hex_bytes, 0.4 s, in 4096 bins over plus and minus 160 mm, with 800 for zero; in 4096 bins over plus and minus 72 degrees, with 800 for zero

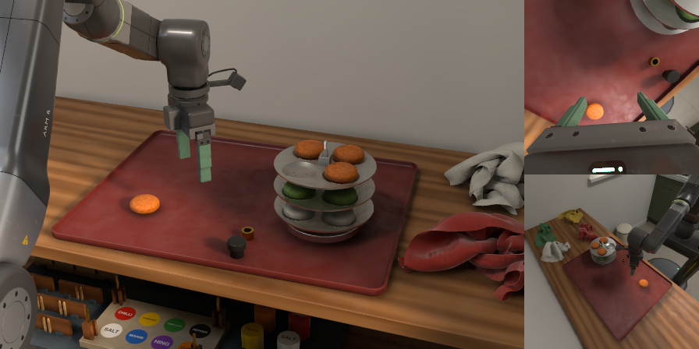R -127 588 1153, 1 100 0, 43 0 -90, 93. Base. Camera 702, 0 47 88, 100 1 0

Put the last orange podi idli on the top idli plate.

4D55A69E47FA7FA7DC1C9800800800
